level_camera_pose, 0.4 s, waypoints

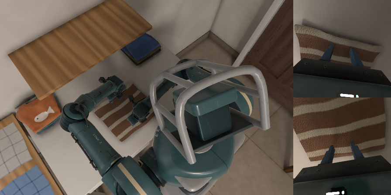R -47 1073 392, -14 97 17, 74 -1 67, 50. L -165 1072 513, -12 99 12, 73 0 68, 50. Base. Camera 1891, 1 90 43, 100 -1 0
R488768348486597517574499567050 L459768378488599512573500568050 B500500500

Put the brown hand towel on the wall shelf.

R488772348485597517574499567050 L459772378488598512573500568050
